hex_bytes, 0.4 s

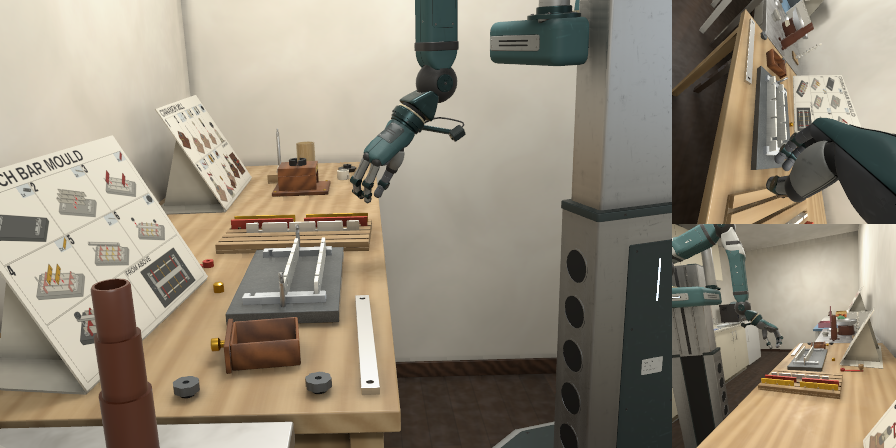R 55 286 1273, -27 92 27, -71 0 -71, 20, tips 15 30 125, 22 64 125, 4 64 125. Base. Camera 412, -1 26 97, 100 5 0

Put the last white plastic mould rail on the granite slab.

800800800800800800CB1800800800800800800800800800E89887A21
